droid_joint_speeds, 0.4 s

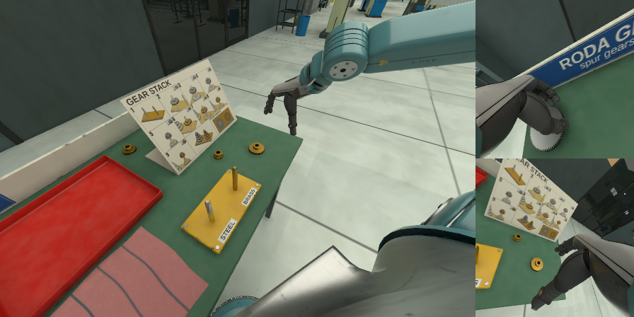R joints -4 115 13 126 -101 49 -125, 464 -344 234, 0 0 -100, 100 0 0, 96, tips 15 -12 123, 21 106 124, 4 106 125. L joints 73 75 -90 44 106 -30 13, 481 733 38, 12 -12 -98, -71 -71 0, 41, tips 15 -19 124, 24 -75 125, 6 -74 125. Torso joints 271. Base. Camera 152 -38 525, 60 -32 -73, -48 -88 0

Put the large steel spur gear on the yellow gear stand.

[0.00, 0.00, 0.00, 0.00, 0.00, 0.00, 0.00, 0.00, 0.000, 0.000, 0.000, 0.000, 0.000, 0.000, 0.000, 0.000, 0.000, -0.02, 0.25, 0.17, -0.01, 0.23, -0.19, -0.39, 0.57, 0.000, 0.000, 0.000, 0.000, 0.000, 0.000, 0.000, 0.000, 0.000, 0.000, 0.000, 0.000, 0.000]
